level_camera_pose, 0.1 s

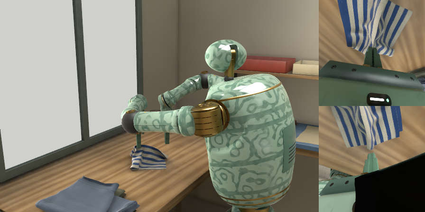R 35 584 1578, 0 100 0, -14 0 99, 0. L -104 595 1558, 0 100 0, 13 0 -99, 2. Base. Camera 685, 0 25 97, 100 1 0
R509646644500600500486500599000 L474649639500600500513500401002 B500500500

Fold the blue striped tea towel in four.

R508648644500600500487500599040 L473655640500600500512500401004
